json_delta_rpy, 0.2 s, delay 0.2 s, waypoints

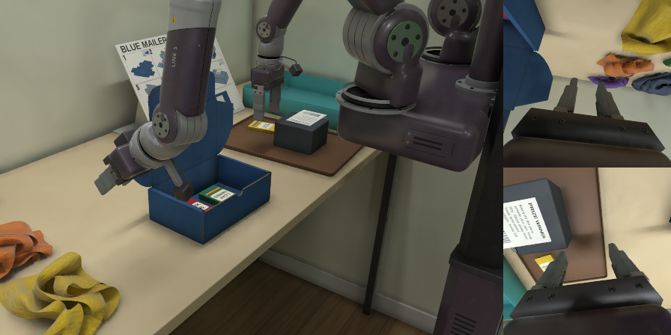R 493 -133 118, -1 1 -100, -11 99 1, 77. L 411 459 165, 74 0 -68, 0 100 0, 36. Base. Camera -250 973 586, 52 -74 -43, -80 -59 4

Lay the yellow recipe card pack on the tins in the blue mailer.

{"right": {"position": {"x": 71.2, "y": -96.6, "z": 0.0}, "rotation": {"roll": -0.6, "pitch": -0.6, "yaw": 5.6}}, "left": {"position": {"x": -0.1, "y": 0.4, "z": -0.2}, "rotation": {"roll": 0.0, "pitch": 0.5, "yaw": -0.3}}, "base": {"forward": 0.1, "left": -0.6, "turn_left": 0.0}}
